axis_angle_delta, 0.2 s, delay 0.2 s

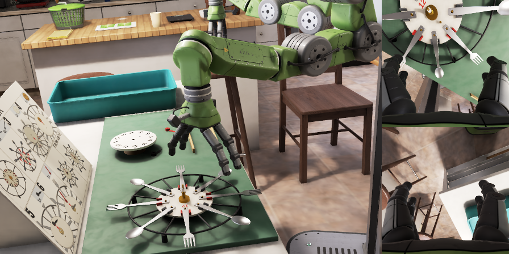R 516 -465 985, 0 0 -100, 0 100 0, 126, tips 18 -74 147, 18 74 147, -18 74 147, -18 -74 147. L 393 471 904, 0 1 -100, 85 -53 0, 126, tips 18 86 139, 18 -87 138, -18 -87 138, -18 87 138. Base. Camera 170 1389 1362, 24 -90 -37, -97 -23 -8

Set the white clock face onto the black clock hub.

right position: 0.0 0.0 -0.1; rotation: 0.78 0.58 -0.23 0.1; index: 0.0 0.0 0.0; middle: 0.0 0.0 0.0; ring: 0.0 0.0 0.0
left position: 8.7 -6.8 1.8; rotation: -0.01 0.00 -1.00 32.6; thumb: 0.0 -0.5 0.3; index: 0.0 0.7 0.5; middle: 0.0 0.7 0.5; ring: 0.0 -0.7 0.5
base: 0.0 0.0 0.0
